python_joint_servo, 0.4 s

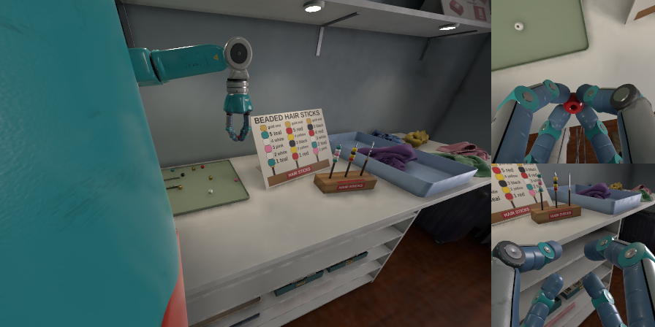R joints 3 29 -71 108 -87 -41 -124, 320 -29 147, 85 53 0, 38 -61 -70, 30, tips 0 -22 123, 22 0 123, 0 21 123, -22 0 123. L joints 11 73 -6 105 -104 98 39, 365 507 241, 0 0 -100, 95 32 0, 12, tips 0 13 123, 13 0 123, 0 -12 123, -13 0 123. Torso joints 564. Base. Head 58 28. Camera 124 77 407, 47 75 -47, 85 -53 0
right.servo_j([0.060, 0.505, -1.244, 1.892, -1.519, -0.715, -2.157])
right.gripper.move(0.030)
right.move_thumb(0.000, -0.022, 0.123)
right.move_index(0.022, 0.000, 0.123)
right.move_middle(0.000, 0.021, 0.123)
right.move_ring(-0.022, 0.000, 0.123)
left.servo_j([0.191, 1.282, -0.105, 1.840, -1.824, 1.718, 0.675])
left.gripper.move(0.012)
left.move_thumb(0.000, 0.013, 0.123)
left.move_index(0.013, 0.000, 0.123)
left.move_middle(0.000, -0.012, 0.123)
left.move_ring(-0.013, 0.000, 0.123)
torso.move(0.564)
base.move(0.000, 0.000, 0.000)
head.move(1.014, 0.488)

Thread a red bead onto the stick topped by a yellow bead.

right.servo_j([0.061, 0.507, -1.243, 1.892, -1.519, -0.714, -2.154])
right.gripper.move(0.029)
right.move_index(0.021, 0.000, 0.123)
right.move_ring(-0.021, 0.000, 0.123)
left.servo_j([0.195, 1.280, -0.108, 1.838, -1.825, 1.720, 0.676])
left.gripper.move(0.000)
left.move_thumb(0.000, 0.009, 0.121)
left.move_index(0.006, 0.000, 0.120)
left.move_middle(0.000, -0.006, 0.120)
left.move_ring(-0.005, 0.000, 0.120)
base.move(0.108, -0.005, -0.131)
